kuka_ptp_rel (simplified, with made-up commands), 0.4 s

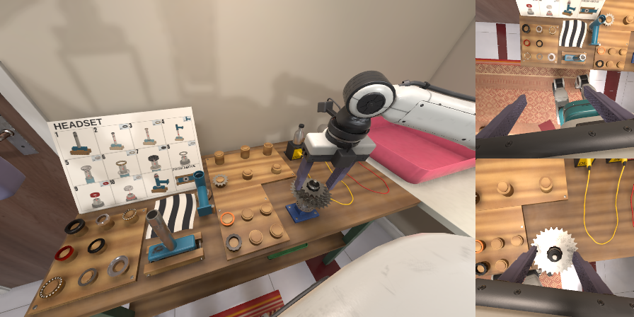R joints 130 90 -115 134 95 -99 71, 315 -371 127, 9 -5 -99, -45 -89 0, 80. L joints 153 36 -104 101 -36 105 -114, 304 153 385, 0 0 -100, 0 -100 0, 128. Torso joints 307. Base. Camera 146 -39 474, 68 -35 -64, -46 -89 0

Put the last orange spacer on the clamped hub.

R: PTP_REL {A1 3.75, A2 -8.72, A3 2.89, A4 -3.04, A5 8.88, A6 -1.64, A7 1.96}
R: GRIP(52.1)
L: PTP_REL {A1 -0.08, A2 0.04, A3 -0.04, A4 -0.02, A5 -0.07, A6 -0.01, A7 -0.08}
